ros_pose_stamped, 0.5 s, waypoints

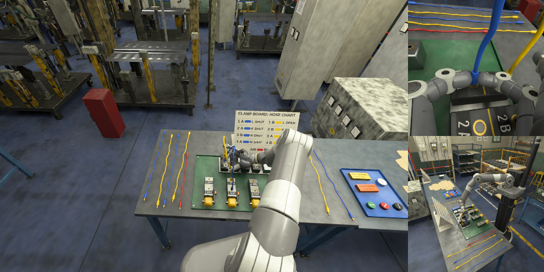R 655 -142 87, 43 81 -40, 90 -43 9, 6, tips 0 -18 158, 30 95 176, 0 11 159, -30 94 176. Base. Head -13 45. Camera 19 139 994, 69 -16 -71, -22 -97 0
pose: {position: {x: 0.6553, y: -0.1418, z: 0.0873}, orientation: {x: -0.695, y: -0.466, z: -0.482, w: 0.261}}
gripper: {position: 0.0062}
thumb: {thumb_x: 0.0000, thumb_y: -0.0180, thumb_z: 0.1579}
index: {index_x: 0.0303, index_y: 0.0946, index_z: 0.1762}
middle: {middle_x: 0.0000, middle_y: 0.0115, middle_z: 0.1595}
ring: {ring_x: -0.0303, ring_y: 0.0944, ring_z: 0.1758}
base: {forward: 0.0000, left: 0.0000, turn_left: 0.000}
head: {pan: -0.225, tilt: 0.789}

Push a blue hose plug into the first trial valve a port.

pose: {position: {x: 0.6563, y: -0.1386, z: 0.0798}, orientation: {x: -0.699, y: -0.464, z: -0.478, w: 0.258}}
gripper: {position: 0.0000}
thumb: {thumb_x: 0.0000, thumb_y: -0.0058, thumb_z: 0.1509}
index: {index_x: 0.0303, index_y: 0.0945, index_z: 0.1762}
middle: {middle_x: 0.0000, middle_y: -0.0079, middle_z: 0.1468}
ring: {ring_x: -0.0303, ring_y: 0.0945, ring_z: 0.1758}
base: {forward: 0.0000, left: 0.0000, turn_left: -0.001}
